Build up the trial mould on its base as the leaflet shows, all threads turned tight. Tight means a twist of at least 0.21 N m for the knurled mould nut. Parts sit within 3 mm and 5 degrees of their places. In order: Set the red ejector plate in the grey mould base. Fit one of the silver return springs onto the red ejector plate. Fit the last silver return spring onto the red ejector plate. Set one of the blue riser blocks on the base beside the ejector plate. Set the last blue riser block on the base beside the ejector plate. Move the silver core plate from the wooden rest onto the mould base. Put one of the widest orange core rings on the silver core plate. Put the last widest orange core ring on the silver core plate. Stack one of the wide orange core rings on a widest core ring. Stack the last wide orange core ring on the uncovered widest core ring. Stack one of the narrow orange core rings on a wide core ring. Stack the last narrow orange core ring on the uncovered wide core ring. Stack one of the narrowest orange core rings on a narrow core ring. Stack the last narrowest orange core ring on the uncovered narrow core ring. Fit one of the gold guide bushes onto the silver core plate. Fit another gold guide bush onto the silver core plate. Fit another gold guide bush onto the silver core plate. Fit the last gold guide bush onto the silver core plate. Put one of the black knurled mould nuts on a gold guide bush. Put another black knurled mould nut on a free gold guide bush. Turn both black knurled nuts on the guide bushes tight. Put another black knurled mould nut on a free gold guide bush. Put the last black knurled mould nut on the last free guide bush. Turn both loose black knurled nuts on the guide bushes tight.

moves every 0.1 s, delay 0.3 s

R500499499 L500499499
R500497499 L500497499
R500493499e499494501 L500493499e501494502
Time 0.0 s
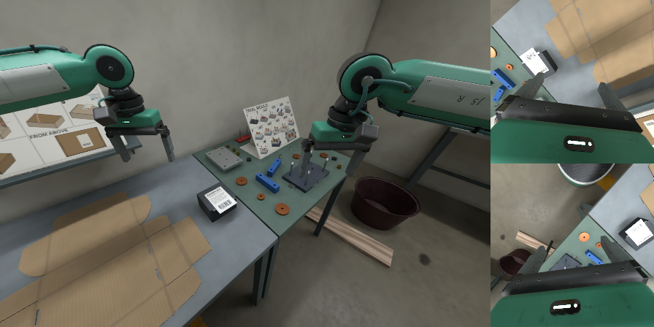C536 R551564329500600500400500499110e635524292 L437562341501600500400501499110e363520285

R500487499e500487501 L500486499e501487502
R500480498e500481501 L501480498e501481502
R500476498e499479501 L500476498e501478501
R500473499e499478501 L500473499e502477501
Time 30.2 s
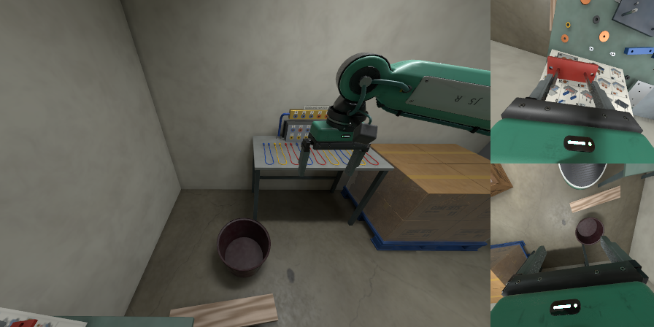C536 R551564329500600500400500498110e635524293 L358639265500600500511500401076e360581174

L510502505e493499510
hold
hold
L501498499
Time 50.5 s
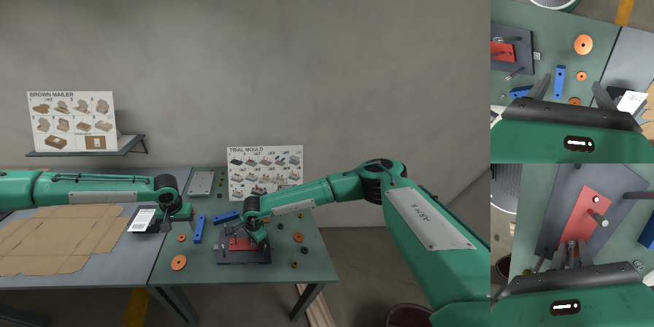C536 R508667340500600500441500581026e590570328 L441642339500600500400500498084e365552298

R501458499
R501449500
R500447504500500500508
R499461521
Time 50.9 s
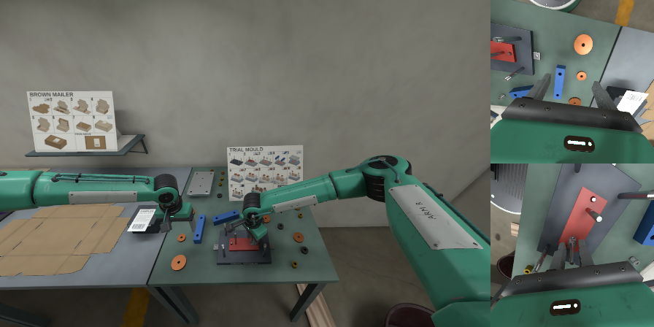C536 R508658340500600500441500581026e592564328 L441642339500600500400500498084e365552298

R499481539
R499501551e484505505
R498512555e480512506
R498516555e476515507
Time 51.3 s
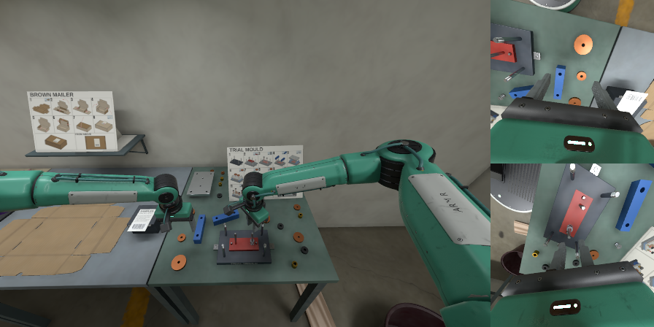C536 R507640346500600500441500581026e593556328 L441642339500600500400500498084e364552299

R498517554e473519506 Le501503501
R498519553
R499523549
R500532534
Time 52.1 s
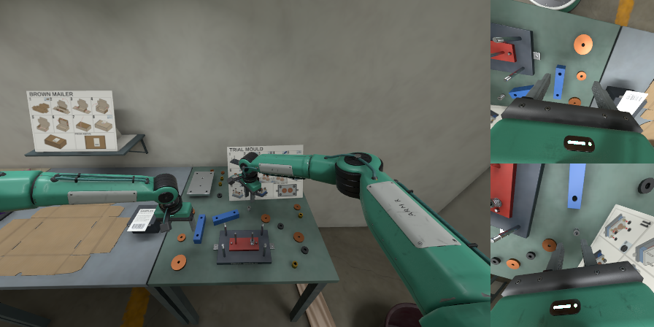C536 R506656388500600499441501581034e572572331 L441642339500600500400500498084e365552298

R500502498501500500500
hold
hold
hold
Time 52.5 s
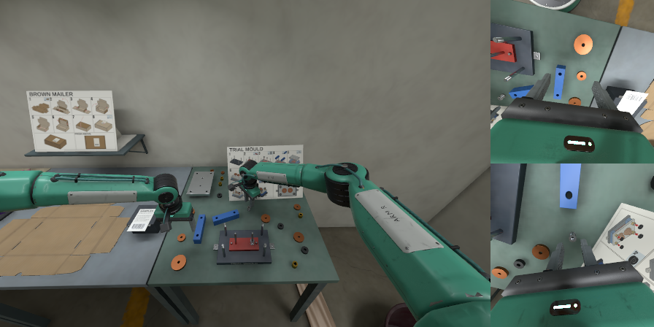C536 R506664389500600500441500581034e570575331 L441641339500600500400500498084e364552298

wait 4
R501505499
R501511499
R501517499
R502519500
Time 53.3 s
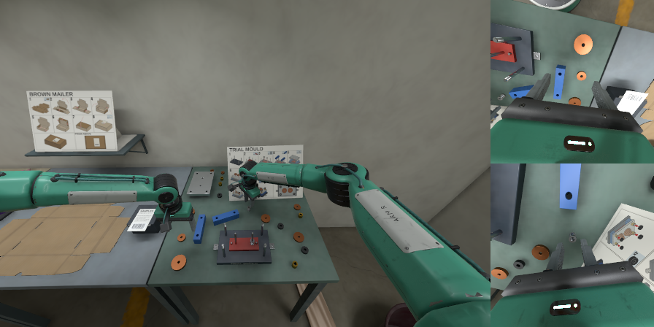C536 R505665389500600500441500581034e570576331 L441642339500600500400500498084e364552298

R502517499
R501512499
R501506499
R501501499
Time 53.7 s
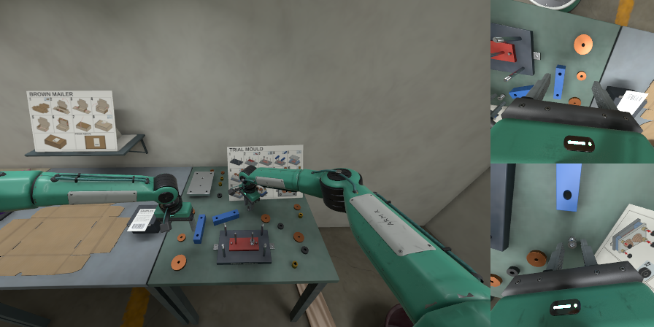C536 R506673389500600500441500581034e568581330 L441642339500600500400500498084e364552298

hold
R501499498500500500466
hold
hold
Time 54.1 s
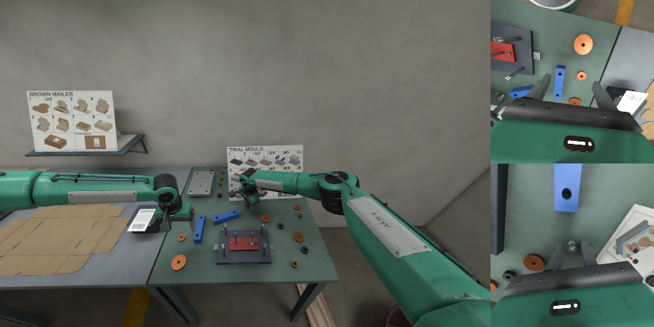C536 R506675389500600500441500581034e567582329 L441642339500600500400500498084e364552298

hold
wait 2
R501492499 L503504504
R501484499 L505510510
R500471496 L509520521
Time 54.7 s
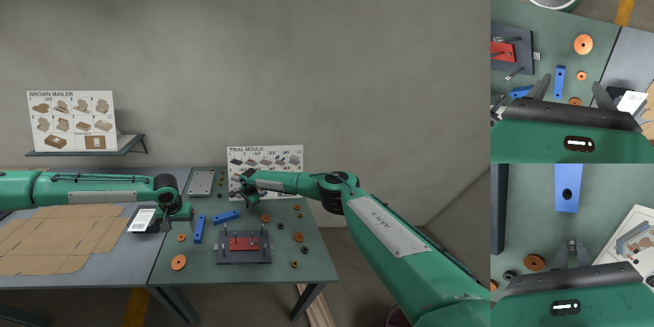C536 R506675389500600500441500581017e567582329 L441642339500600500400500498084e364552298

R498461490 L513529530500500500462e526513526
R495456479 L514533534
R492456468 L514532533501501500500
R488462458 L510524524
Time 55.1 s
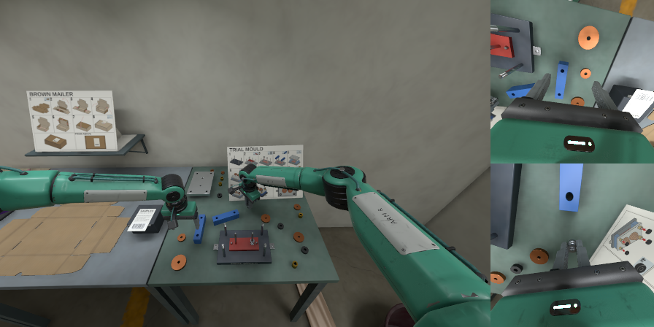C536 R505664387500600500441500581017e572575331 L444650348500600499400500498079e371556305

R486470451e510477500 L506514514
R485475447e506480500 L503505506
R485476447e504483499
R485477447e500485500 L501499500
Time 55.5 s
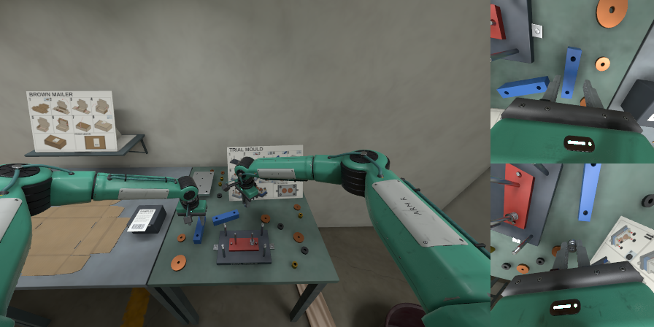C536 R500648371500600501441500581017e579563331 L448661359500600499400500499046e380563312

R485479449e497486500
R487494456
R490510465
R494515479
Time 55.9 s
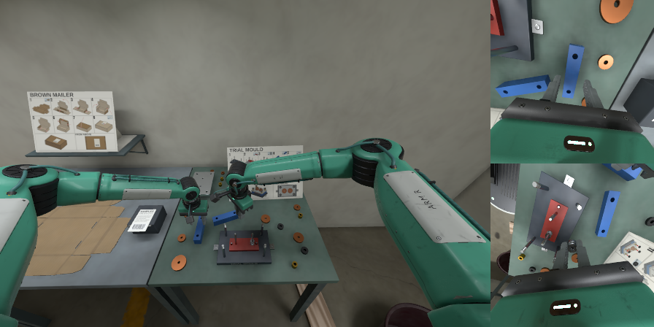C536 R493639349500600501441500581017e580555331 L449662360500600500400500499046e381563313

R499514491
R501508498
hold
hold
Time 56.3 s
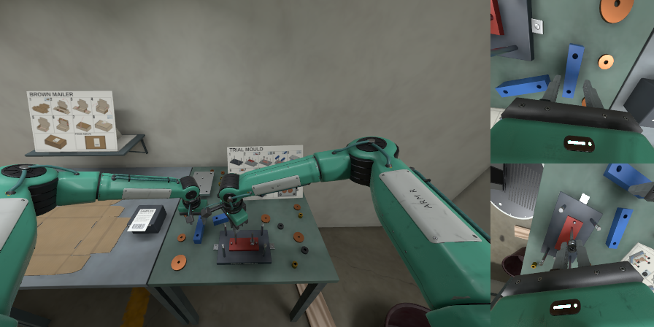C536 R491643339500600500441500581017e578557331 L449662360500600500400500499046e381563312

hold
hold
R501503499 L501505499
R502506499 L502511499500499501500
R501506499 L502516499
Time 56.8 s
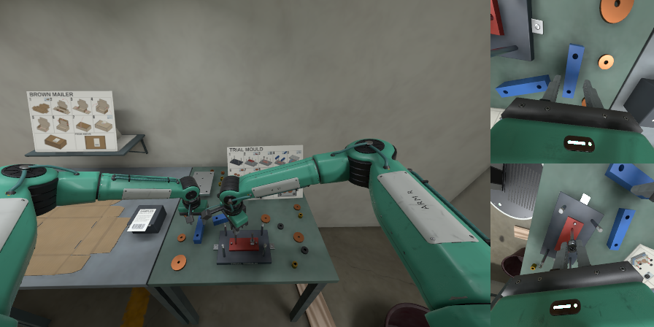C536 R491644339500600500441500581017e578558331 L449662360500600500400500499046e380563312

R501504499 L502518500
R501506499 L501516500
R501507499 L501512498e504506502
R501505499 L501506499e505502503
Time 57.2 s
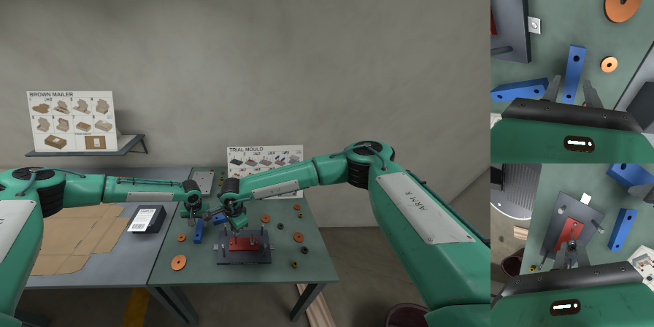C536 R491647339500600500441500581017e577559331 L449668360500600500400500498046e382567314

hold
L500499499
L500499498500500500460
L500499499500500500460
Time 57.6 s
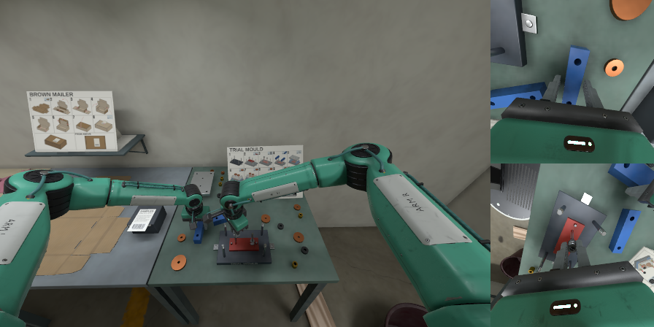C536 R491649339500600500441500581017e577561331 L449672360500600500400500498046e384568314

L501499499500500500462
hold
hold
hold
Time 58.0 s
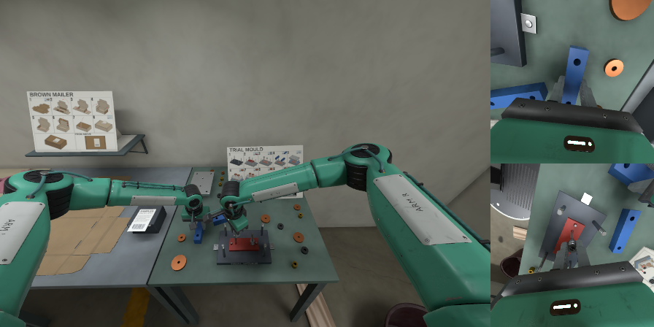C536 R491649339500600500441500581017e577561331 L449672360500600500400500498030e384568314

R500506499
R500514499
R501522499
R501528499
R501529498
R501526499
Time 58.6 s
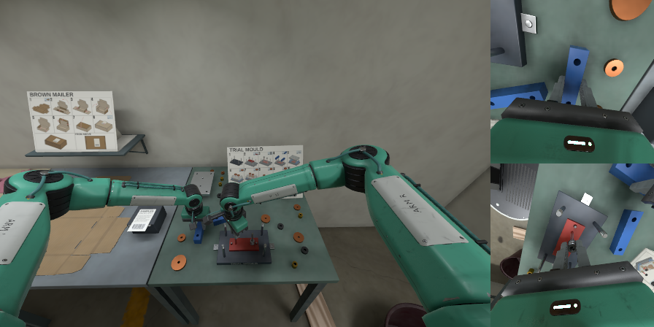C536 R490654339500600500441500581017e576564331 L449672360500600500400500498030e384568314

R502518499
R501509499501500500510
R500503499501500500509
hold
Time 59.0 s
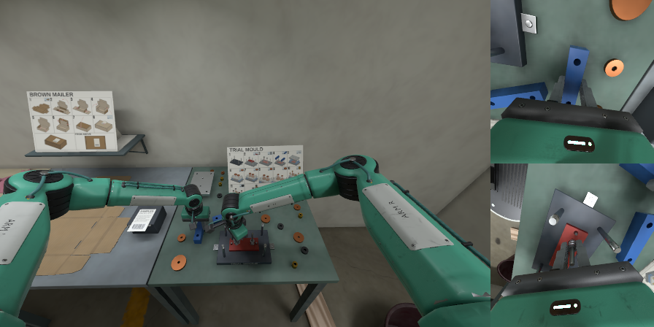C536 R491666339500600500441501581017e574572331 L449672360500600500400500498030e384568314

R501499499
R501498499
R501492499
R501483499
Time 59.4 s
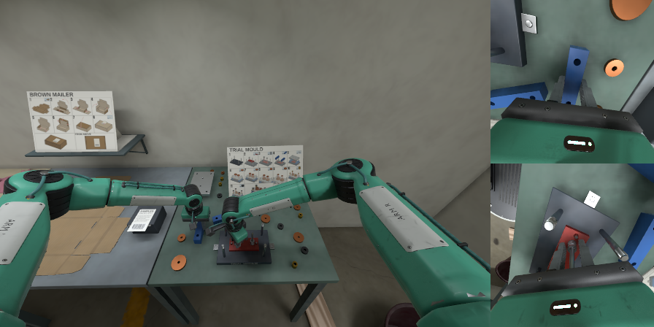C536 R491667339501600500441500581026e574572331 L449672360500600500400500498030e384568314

R501468499e506480501
R501454499e508472501 L500498499
R503444499e510467500 L501493499e501500501
R509444499e515467498 L501484499e497493499
